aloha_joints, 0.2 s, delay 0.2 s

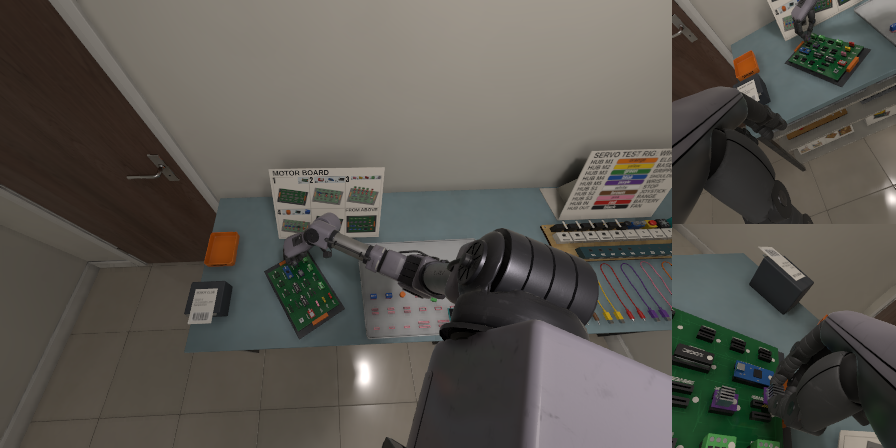R joints 3 18 83 54 -56 -54, 474 -298 70, 9 11 -99, 76 63 14, 1, tips 15 39 123, 22 60 126, 5 49 123, -12 43 55, -28 40 51. L joints 4 47 139 74 -100 -6, 346 280 370, -23 8 -97, -55 81 20, 96, tips 15 12 123, 26 -105 124, 5 -106 125, -16 -106 122, -40 -102 103. Torso joints 660. Base. Head -64 60. Camera 189 -60 936, 22 -45 -87, -90 -44 0
[0.061, 0.816, 2.430, 1.296, -1.746, -0.099, 1.00, 0.015, 0.012, 0.123, 0.026, -0.105, 0.124, 0.005, -0.106, 0.125, -0.016, -0.106, 0.122, -0.040, -0.102, 0.103, 0.047, 0.307, 1.446, 0.942, -0.971, -0.942, 0.01, 0.015, 0.039, 0.123, 0.022, 0.060, 0.126, 0.005, 0.049, 0.123, -0.012, 0.043, 0.055, -0.028, 0.040, 0.051, 0.660, 0.000, 0.000, 0.000, -1.118, 1.049]

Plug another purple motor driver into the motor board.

[0.062, 0.815, 2.430, 1.296, -1.747, -0.099, 1.00, 0.015, 0.012, 0.123, 0.026, -0.105, 0.124, 0.005, -0.106, 0.125, -0.016, -0.106, 0.122, -0.040, -0.102, 0.103, 0.092, 0.324, 1.318, 1.071, -0.963, -1.053, 0.00, 0.019, 0.058, 0.115, 0.020, 0.039, 0.117, 0.005, 0.049, 0.123, -0.012, 0.043, 0.055, -0.028, 0.040, 0.051, 0.660, 0.000, 0.000, 0.000, -1.117, 1.049]
